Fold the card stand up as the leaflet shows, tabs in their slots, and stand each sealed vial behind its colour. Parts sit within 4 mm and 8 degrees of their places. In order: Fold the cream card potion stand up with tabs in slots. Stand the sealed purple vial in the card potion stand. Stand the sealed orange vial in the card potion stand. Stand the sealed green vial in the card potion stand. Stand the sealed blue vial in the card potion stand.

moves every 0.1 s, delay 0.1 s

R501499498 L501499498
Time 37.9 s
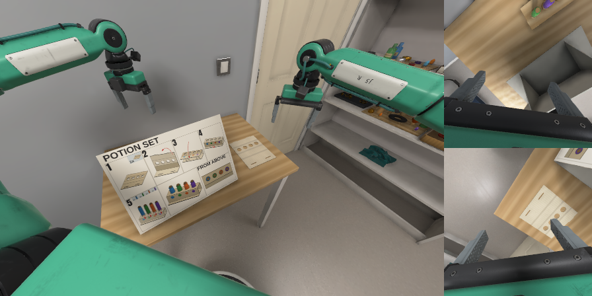C544 R562580369500600500404500529110e619537297 L426569378501600500595499470110e363529309

B501498500
B505494501
L501498499 B511487503
B517480505
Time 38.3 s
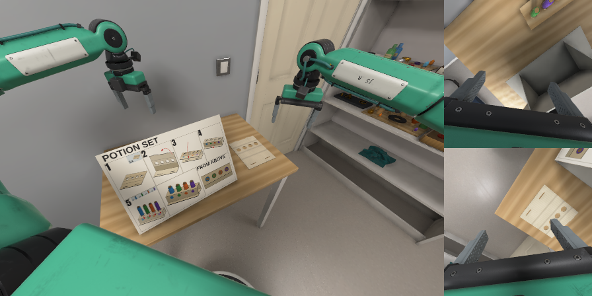C544 R563579370500600500404500529110e621537297 L426569378501600500595499470110e364529310

B521474506
B526468508
B531463509
B536458510
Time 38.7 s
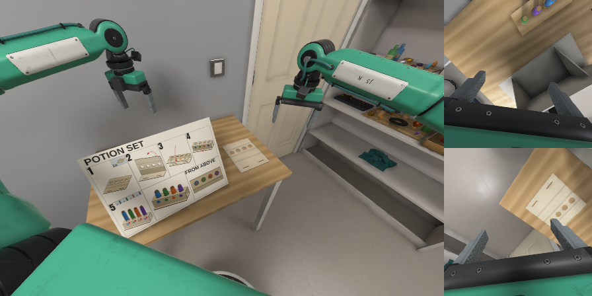C544 R563579370500600500404500529110e620537297 L426569378501600500595499470110e364529310

R501500500 B539454511
B541450512
B543447512
B545445512
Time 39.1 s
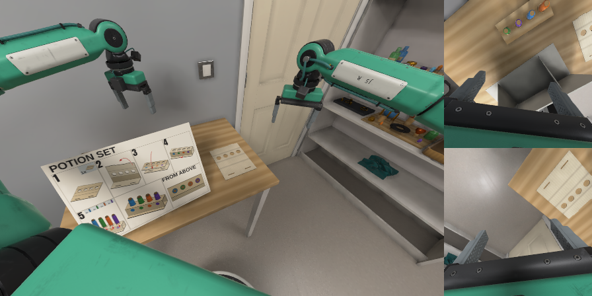C544 R562580370500600499404500529110e619537296 L426569378501600500595499470110e363529309

B547444513
B547444513
B547445513
B546445513
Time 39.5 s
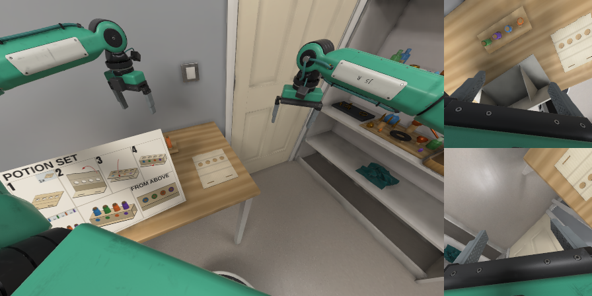C544 R562580370500600499404500529110e619537297 L425569378501600500595499470110e363529309

B544447513
B541450512
B538454511
B534459509
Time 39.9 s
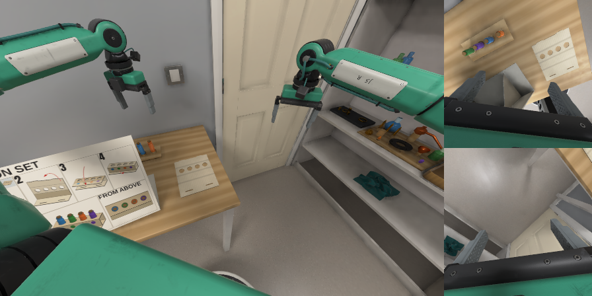C544 R562580369500600499404500529110e618537296 L425569378501600500595499470110e362529309

B531463508
B527468508
B522474506
B517480504
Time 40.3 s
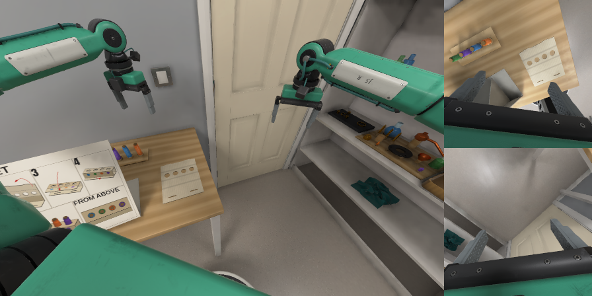C544 R562580369500600499404500529110e618537296 L425569377501600500595499470110e362529309

L499499498 B511486503
B505493502
hold
hold
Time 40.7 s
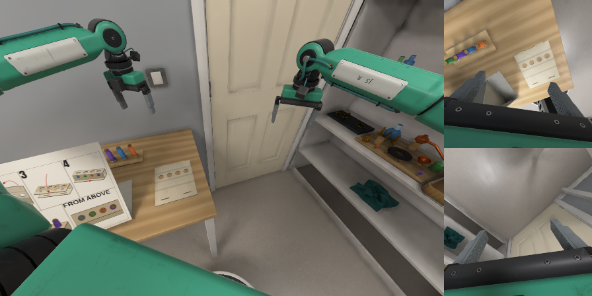C544 R562580369500600499404500529110e619537296 L425569377501600500595499470110e362529309

hold
hold
hold
hold
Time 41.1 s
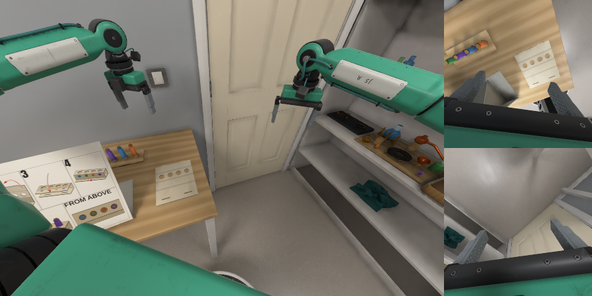C544 R562580369500600499404500529110e619537297 L426569378501600500595499470110e363529309

hold
hold
R501497499 L501497499
R501494499e498495502 L501493499e502493502
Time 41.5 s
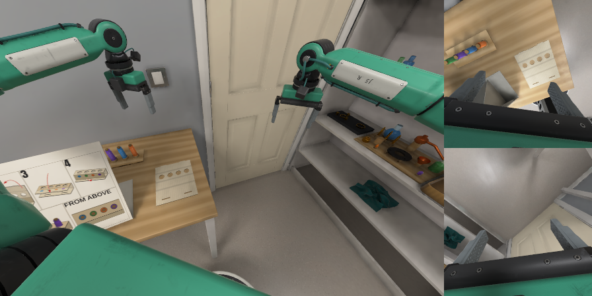C544 R562579370500600499404500529110e619537297 L426569378501600500595499470110e363529309

R501488498e498489502 L501487498e502487502
R500482498e499484502 L501482498e502482502
R501478498e498481502 L501478498e502479502
R501473499e497478502 L501473499e503477502
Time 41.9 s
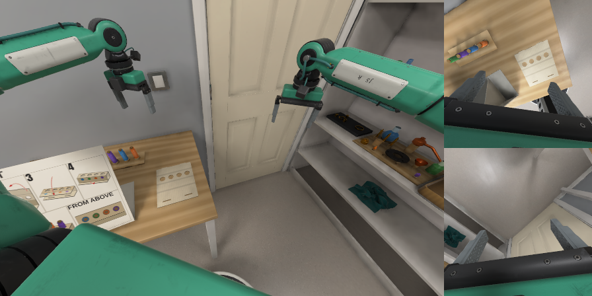C544 R562579369500600500404500529110e619537297 L426569378501600500595499470110e363529309

R501475499e497480502 L500474499e503478502
R500480498e498482502 L501479498e502480502
R501481498e499482502 L501481498e501480502
R501478498e499480502 L501478498e502478502
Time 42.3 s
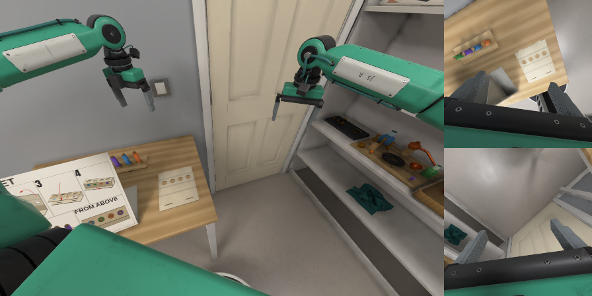C544 R562578369500600499404500529110e619536296 L426568378501600500595499470110e363528309

R501478498e498479502 L501477499e502477502
R501478498e498480502 L501477498e502478502
R501479499e498481502 L500479498e502479502
R500480499e498481502 L500479499e502479502
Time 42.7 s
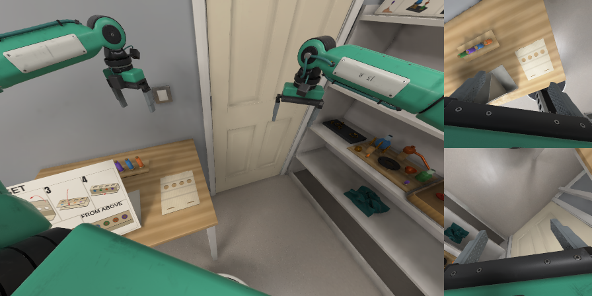C544 R562578370500600500404500529110e619536296 L426567378501600500595499470110e363528309

R500479498e498481502 L501478499e502479503
R501477498e498479502 L501477498e502477503
R501477498e498479502 L501477498e502476502
R501478498e498479502 L501477498e502477502
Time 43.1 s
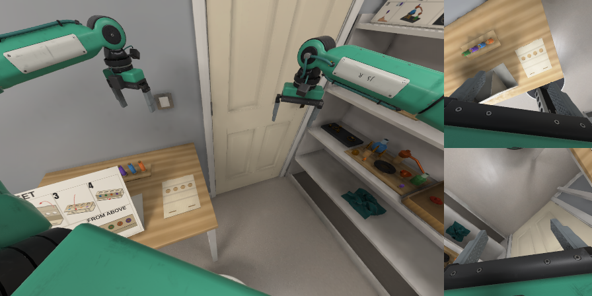C544 R562578369500600499404500529110e619536296 L426568378501600500595499470110e363528309

R501478498e498480502 L501477498e502478503
R501477499e498479502 L501477499e502477502
R501478499e498479502 L501478499e502477502
R501477498e498479502 L501477498e502477502
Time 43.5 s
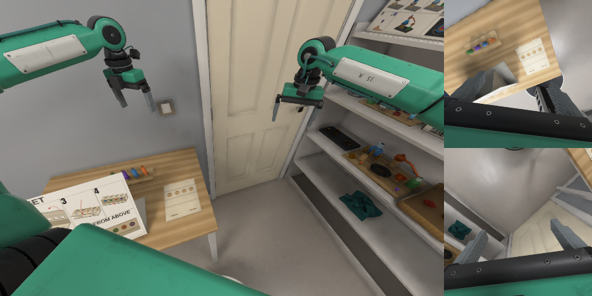C544 R562578369500600499404500529110e619536296 L426568378501600500595499470110e363528309

R501477498e498479502 L501477498e502477502
R501479498e498480502 L501478498e502477502
R500485498e499483502 L501484498e501480502
R500491498e499489502 L500490498e501486502
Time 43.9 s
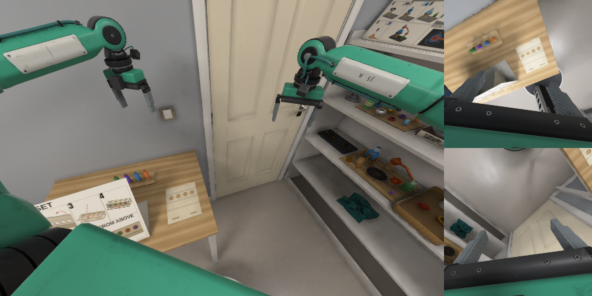C544 R562579369500600499404500529110e619537296 L426568378501600500595499470110e363529309

R501496499
hold
L501498499
hold
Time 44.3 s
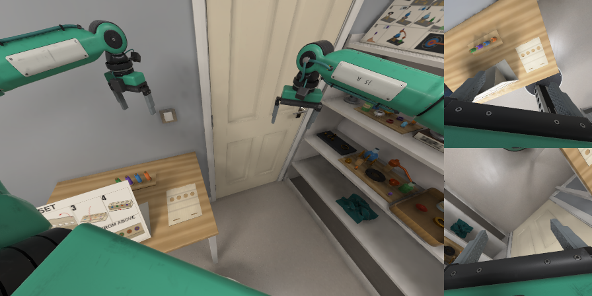C544 R562580369500600499404500529110e619537296 L426570378501600500595499470110e363529309

hold
R485514493498505504491 L505516498500505500489
R470531489495511508482 L508534500500509500479
R462540488493513509500 L509544502500511500500
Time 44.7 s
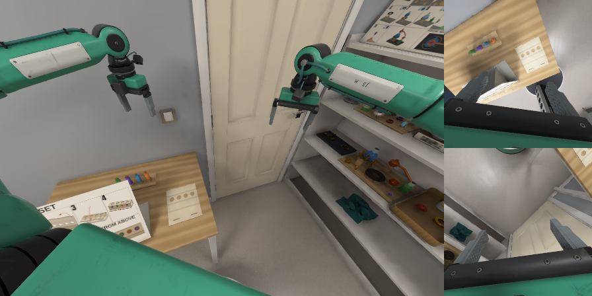C544 R556586368494600496407496536092e618541298 L427576378501600500593499464089e363531311

R463538489493513509492 L509544503500511500489e503515510
R462538488494513509500 L509544501500512500500
R463537487494513510491 L509541500501512500490
R463538487494514510500 L510541499501512500500
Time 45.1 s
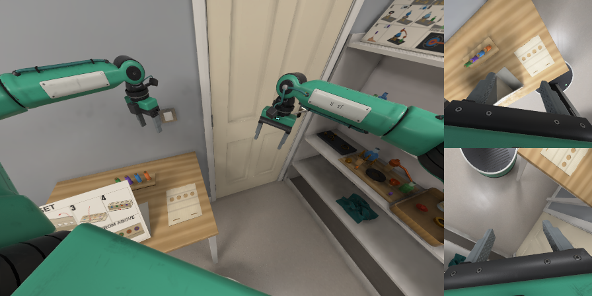C544 R540602363480597489417489554075e616553301 L431595379500600500586499449068e364537313

R463538487494513510491 L510542500501511500489
R463537488494513510500e489529506 L509543501500511500500
R463538489494513509491e490528504 L509543501500511500489
R463538489494513509500 L509543501500512500500
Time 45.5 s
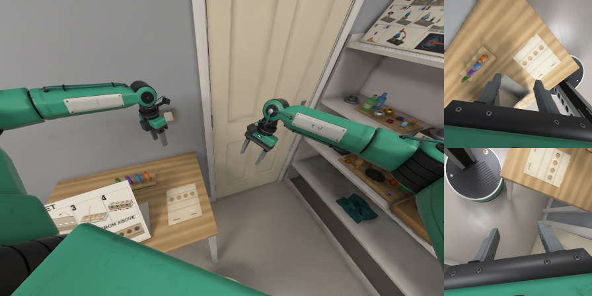C544 R524619359465592485431485571057e612565303 L434614380500600500576500436046e367541318

R463538489494513510491 L509543501500512500500
R463535490494514510500 L510541501501511500500
R463537489494513509460 L510542501501511500460
R463537489494513510460 L509542501501511500460
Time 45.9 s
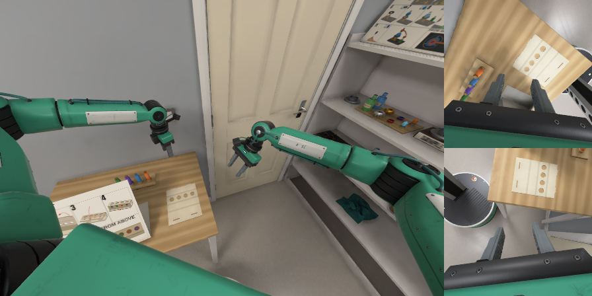C544 R508635354450585485448484584027e607579304 L438632381500600500565500424025e371545324

R463537489494513510473 L508542501500511500475
R464537490494513509500 L509542501500511500500e512524514
R463537489494513509500 L510543501501512500500e515525515
R463537490494514509500 L509543501501512499500
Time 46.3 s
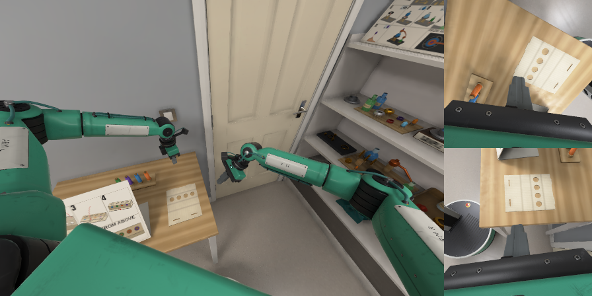C544 R492651351437576488467487593000e601594302 L442651382500600500551500414000e377554330

R463538490494514510500 L509542501500512500500
R465535491494513510500 L509541501500511500500
R464537490494513509500 L509543501501511500500
R464536491494514509500 L508542501501510500500e521520513
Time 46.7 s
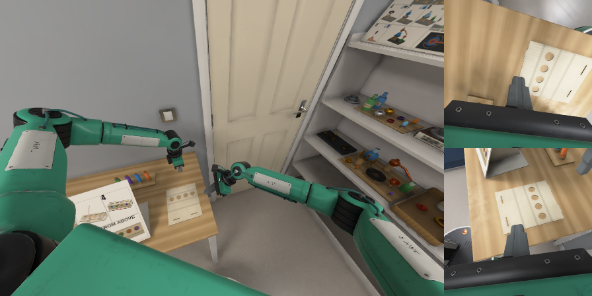C544 R476666347425566494487494599000e591609297 L445669383500600500536500407000e384562335

R465537491495513509500 L507541501500510500500e523520513
R474537492496510507500 L506538501500508500500e523521512
R483535494497507504500 L505534499501505500500
R493521497499504502500 L503519499
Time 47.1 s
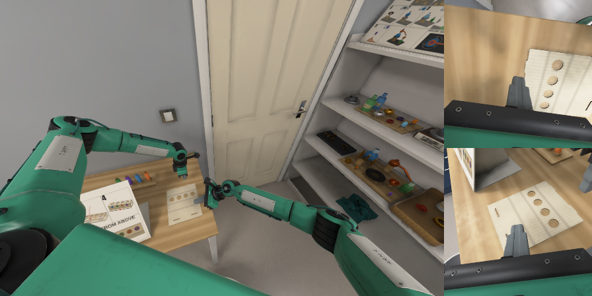C544 R464683344419558502502500600000e581623290 L448687384500600500525500403000e392571340

R498507498 L501506499501501500500
hold
hold
hold
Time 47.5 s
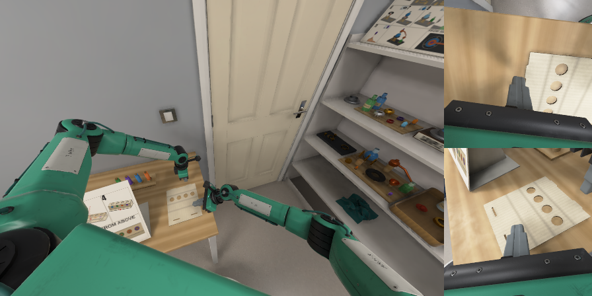C544 R464685344418558503503500600000e580624289 L448689384500600500524500403000e393572340

hold
R501498499 L501497498
R502497498
hold
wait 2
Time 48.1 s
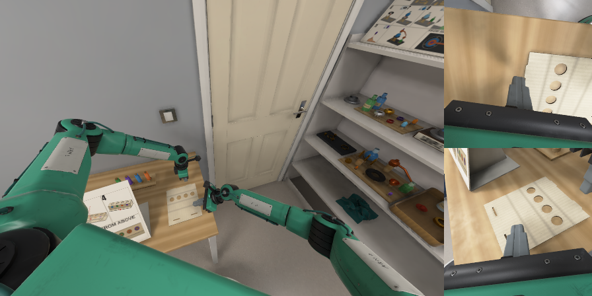C544 R464684344418558503503500600000e580624289 L448688384500600500524500403000e393572340

R501511500 L502505500
R501522500 L504512501
R501524499500499500500 L505516502
R500517498 L505515502
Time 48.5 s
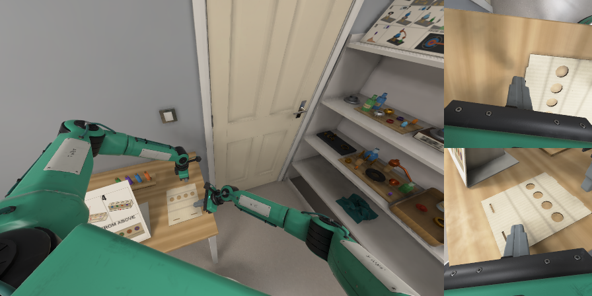C544 R464690345418558503503500600000e576627287 L449692385500600500524500403000e395575341

R501514498 L503512499
R501511498 L502508497
R502510498 L502504495
L502502494500500499500
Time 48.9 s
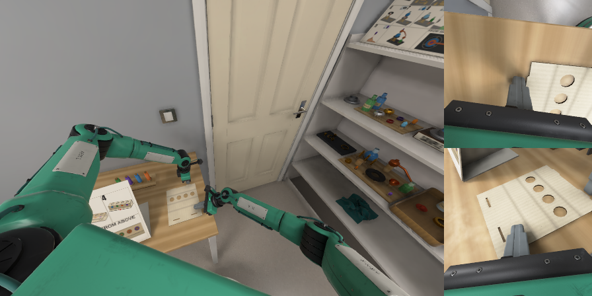C544 R464694345417556502502500600000e574629286 L450697385500600501524501403000e397578342

L502499493501500492500
R502510498 L502495494502500486500e475499486
L501491495504500482500e471498483
L502488495504499482500
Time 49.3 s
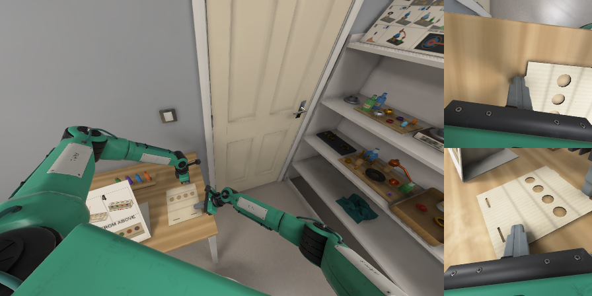C544 R464693345417556502502500600000e574629286 L451695384513599504525500403000e389577337

L502487495503492489500
L502485494501486495500
L503482493498490498500
L504481491496497499500
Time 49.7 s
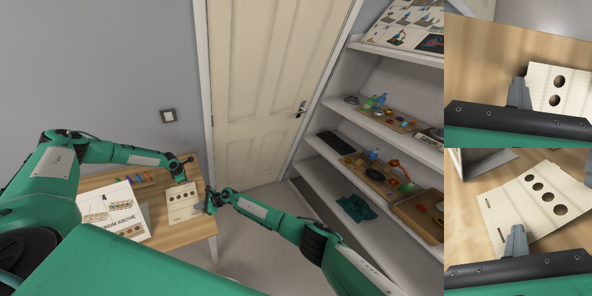C544 R464694345417556502502499600000e574629286 L451690383526596511537501407000e382575333

L505480487493501503500
L506479484491502508500
L508480482490502510500e513487512
L509483480491503511500
